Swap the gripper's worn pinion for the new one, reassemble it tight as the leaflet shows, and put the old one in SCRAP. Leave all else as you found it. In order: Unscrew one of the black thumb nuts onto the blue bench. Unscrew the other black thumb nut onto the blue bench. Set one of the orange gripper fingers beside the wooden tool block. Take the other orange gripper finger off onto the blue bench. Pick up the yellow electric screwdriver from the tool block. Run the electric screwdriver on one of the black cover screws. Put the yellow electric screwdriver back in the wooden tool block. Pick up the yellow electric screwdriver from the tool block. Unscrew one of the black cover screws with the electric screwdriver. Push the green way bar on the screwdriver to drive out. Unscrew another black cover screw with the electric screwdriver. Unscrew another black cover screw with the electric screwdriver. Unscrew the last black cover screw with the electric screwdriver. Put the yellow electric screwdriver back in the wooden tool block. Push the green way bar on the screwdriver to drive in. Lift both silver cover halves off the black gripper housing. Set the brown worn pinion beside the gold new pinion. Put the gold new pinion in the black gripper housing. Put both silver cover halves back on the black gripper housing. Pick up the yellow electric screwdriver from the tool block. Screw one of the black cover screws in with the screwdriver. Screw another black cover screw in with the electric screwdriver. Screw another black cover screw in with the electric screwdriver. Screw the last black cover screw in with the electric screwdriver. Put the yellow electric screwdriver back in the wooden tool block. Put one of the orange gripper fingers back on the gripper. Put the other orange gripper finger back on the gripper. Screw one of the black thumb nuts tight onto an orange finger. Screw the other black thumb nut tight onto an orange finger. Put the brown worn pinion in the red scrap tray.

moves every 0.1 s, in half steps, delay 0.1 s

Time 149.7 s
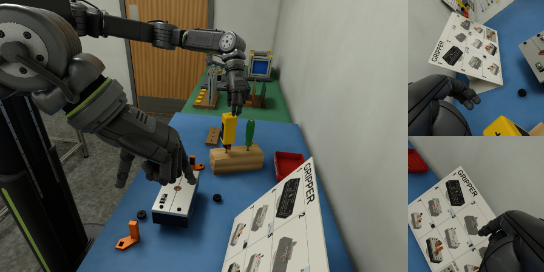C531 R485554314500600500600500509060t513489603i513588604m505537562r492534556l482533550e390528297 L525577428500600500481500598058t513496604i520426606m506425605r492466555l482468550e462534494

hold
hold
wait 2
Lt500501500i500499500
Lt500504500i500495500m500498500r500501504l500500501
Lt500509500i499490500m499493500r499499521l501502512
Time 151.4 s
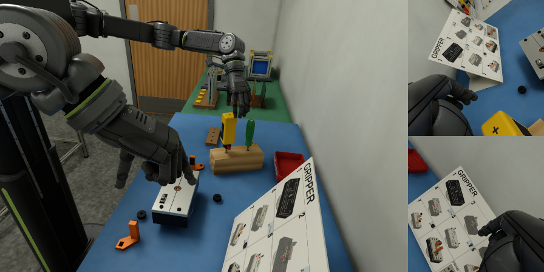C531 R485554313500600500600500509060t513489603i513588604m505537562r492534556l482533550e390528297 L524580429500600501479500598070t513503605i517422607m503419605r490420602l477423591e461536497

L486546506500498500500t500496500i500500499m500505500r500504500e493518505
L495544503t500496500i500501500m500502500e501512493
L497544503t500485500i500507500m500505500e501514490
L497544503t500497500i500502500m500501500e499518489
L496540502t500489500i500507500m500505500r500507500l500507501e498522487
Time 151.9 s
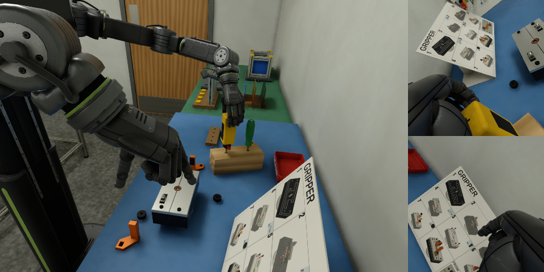C531 R485554313500600500600500509060t513489603i513588604m505537562r492534556l482533550e390528297 L522589430500600501478499597055t513493605i517427605m503426605r490425602l477423591e460539498

L496532502t500500499i500501500m500502500r500502500l500504501
L497520503t500494500i500507500m500507500r500506500l500505500
Lt500491500i500510500m500511500r500509500l500508499
L499502501t500490500i500512500m500512500r500512500l500510499
Lt500500499i500502500m500506500r500509500
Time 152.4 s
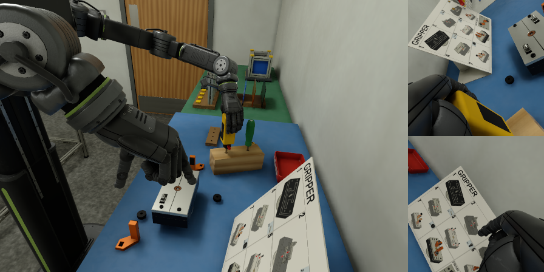C531 R485554313500600500600500509060t513489603i513588604m505537562r492534556l482533550e390528297 L522596430500600501478499597039t513486605i517434606m504434605r490433603l477432592e459542496

Lt501485497i500505499m500501499r500501499l500502500
Lt502471492i500511497m500502498r500503499
Lt503464488i500515496m500505498
Lt502467489i500517496m500508498r500504499
Lt502467489i500520495m500510498l500502500
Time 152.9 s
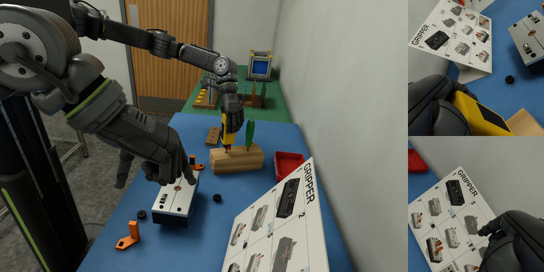C531 R485554313500600500600500509060t513489603i513588604m505537562r492534556l482533550e390528297 L522596430500600501478499597037t514484604i518435606m503435605r489436602l477438592e459542496

hold
Li499520495
hold
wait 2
R506504545510510501500t500505501i500496501 L497464503
R515510588521520503500 L497428503
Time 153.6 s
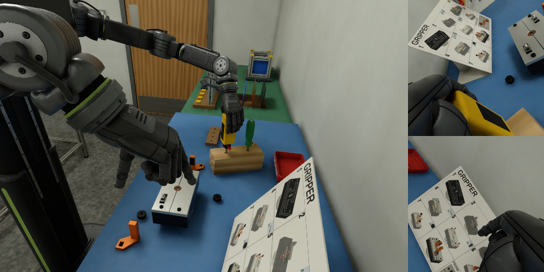C531 R485554315500600501600500508058t513491604i513586605m505537562r492534556l482533550e391528297 L522595430500600501478499597036t514484604i517435605m503435605r489436602l477440592e460542497

R520514622530526502500t500504501 L499398501
R522514629531528501500t500509502i500495501r500500499l500500499 L496392502499498501500t501467488r501504499
R521514631531530501500t500501500i500503499r500499500 L485404492493486507500
R520514628533530502500t500508501i500498500r500500499 L476422482487472515500e500468518
R520514628533530502500t500516501i500489501m500500497r500500498l500500498e561526533 L467444471479454524500
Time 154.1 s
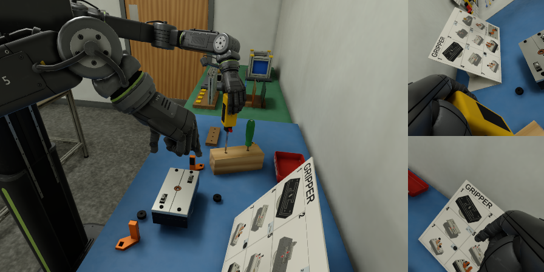C531 R490558343500597524599503487046t513498605i513577607m505537562r492533555l482533550e401534302 L521575429497600497471502596036t513484604i517435605m503435605r490435602l477440592e460533501

R520514628533528502500t500497499i500506498m500499500r500500501l500500501e563512535 L460458464472444529500
R522514629533528502500m500500501r500500501l500500501e563512537 L454466462469438532500
R521516631533528502500e565518544 L451468459468436533500t500468488m501510497
R519516629533530502500e565514547 L451468459468436533500
R519516629531530501500t500498500e566520556 L451468459468436533500
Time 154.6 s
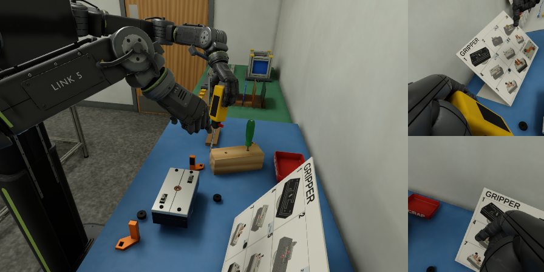C531 R495561369505590544594510469049t513496604i513579607m505537562r492533555l482533550e412537308 L512568420483595474434508575036t512484604i517436605m503435605r490435602l477440592e458532507

R520516628531530501500e565526563 L448468459468436533500
R519516621530526502500e562516563 L449470461469440532500
R511510584521518503500e542506543 L464478474477458523500
R504502541511510499500e521500521 L481488486
R498500511e506500505 L493494493495494506500
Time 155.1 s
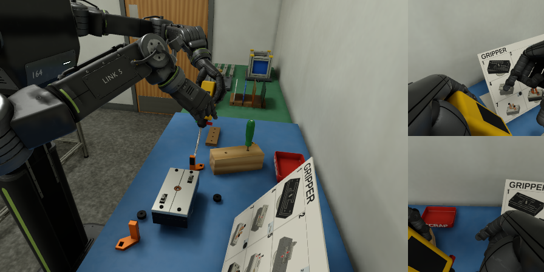C531 R500564394513579560587520454051t513495604i513580607m505537562r492534555l482533550e425540320 L503562412480582447408503540036t511484604i517436605m503435605r490435602l477440592e456531512

L496496496t503468489i500519495r500504500
hold
hold
hold
hold
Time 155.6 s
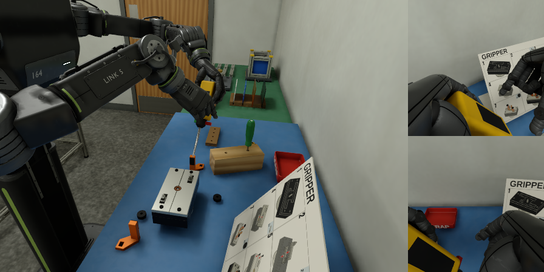C531 R500564394514578560587520454051t513495604i513580607m505537562r492534555l482533550e426540320 L503562411479581446408502539036t511484604i517436605m503435605r489434602l477440592e456532511

R496498499
R496496499 L496498499t504467488r500505499
hold
hold
R496498502
hold
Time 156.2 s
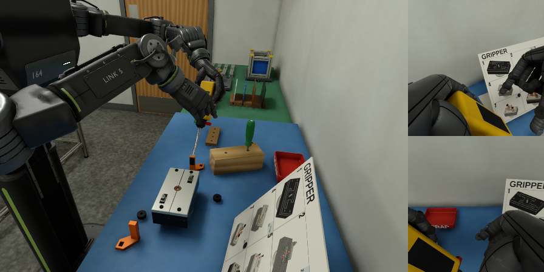C531 R500563394514578560587520454051t513495604i513580607m505537562r492534555l482533550e426540320 L503562411479581446408502539036t512484604i517436605m503435605r489435602l477440592e456532511

hold
R509480460 L483500458511520488500
R522460418 L469504414521540479500
R533446385 L457506379528554471500
R535444376 L455506369529558470500t504467488
R535444376500498500500 L454506371529558467500
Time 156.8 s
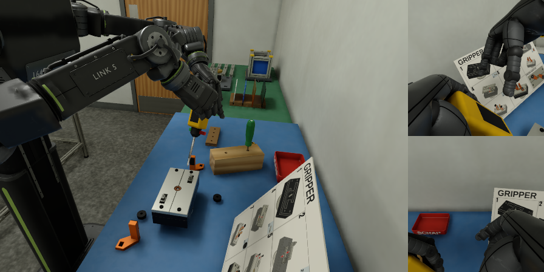C531 R504557381514579560587520454051t513495604i513580607m505537562r492534555l482533550e422537316 L498564397479590461420507559036t512484604i517436605m503435605r489435602l477440592e461531501

R534442380 L453506375529558467500
R534442383e488464484 L450506378528558469500e517472357
R534440386 L452508380528558469500
R536442385 L455510388527554470500
R533446390 L460516403524548473500
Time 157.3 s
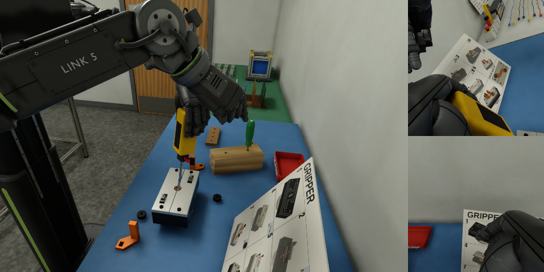C531 R512545354513578561587520455051t513495604i513580607m505537562r492534555l482533550e418530311 L489567370490599490455504589036t513484604i517436605m503435605r489435602l477440592e466526472

R521462425 L472530435516532482500
R508480467 L485538468
L494530495
hold
L498502506499500499500
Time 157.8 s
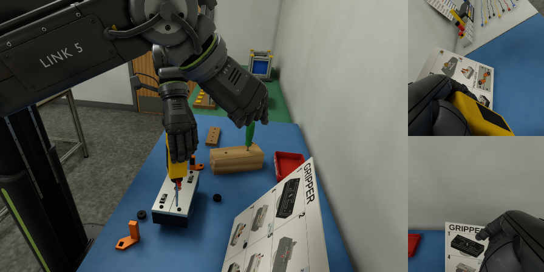C531 R516539341514578561587520455051t513495604i513580607m505537562r492534555l482533550e419526311 L485573359499600501473499596036t513484604i517436605m503435605r489435602l477440592e463527454

R497498503 L497498503
hold
hold
L497498503500500497500
L497502503t501468489r501504499
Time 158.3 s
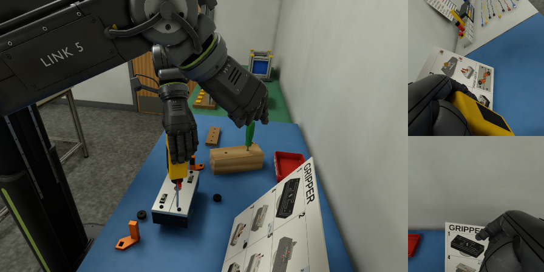C531 R516539341514578560587520455051t513495604i513580607m505537562r492534555l482533550e419526311 L485574359499600500473499596036t513484604i517436605m503435605r489435602l477440592e463528454

L497508503
L496514502501500499500
L497516503
L497514503
L499512504
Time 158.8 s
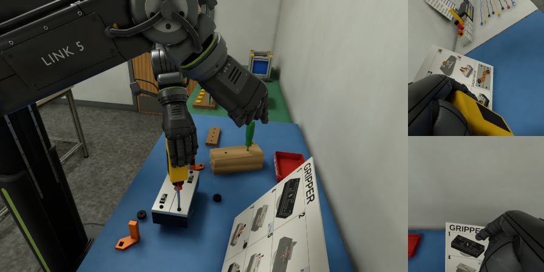C531 R516539341514579560587520455051t513495604i513580607m505537562r492534555l482533550e419526311 L485576359501600501473499596036t513484604i517436605m504436605r490435602l477440592e463529454

L499512504
hold
hold
hold
hold
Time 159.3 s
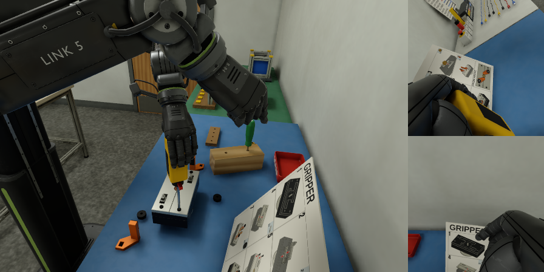C531 R516539341514579560587520455051t513495604i513580607m505537562r492534555l482533550e419526311 L485577359501600501473499596036t515484604i517435605m503436605r490437602l477440592e463529454

Lt497467489r500502500
L497508503
Lt491468489i501521495m501507498r500503500
hold
Lt483469488i503522495m501505499r500503500
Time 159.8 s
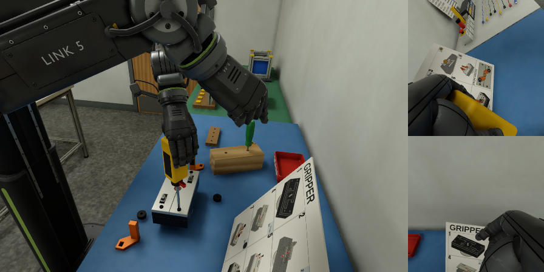C531 R516539342514579560587520455051t513495604i513580607m505537562r492534555l482533550e419526311 L485577359501600501471499596033t526483604i514435605m503439604r490440601l477440592e463529454

Lt481469488r500503500
hold
L497506503t481468488i504521496r500503500
hold
hold
Lm502505499r500499500
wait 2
Li504521495r500501500
hold
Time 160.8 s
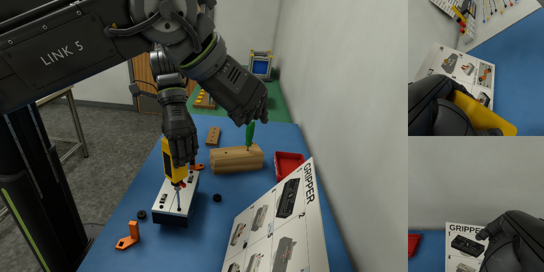C531 R516539341514579560587520455051t513495604i513580607m505537562r492534555l482533550e419526311 L485577359501600501470499595034t525483604i515434605m503439604r490443602l477440592e463529454

L497504503
hold
hold
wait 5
L496478504e501486501
L496458504
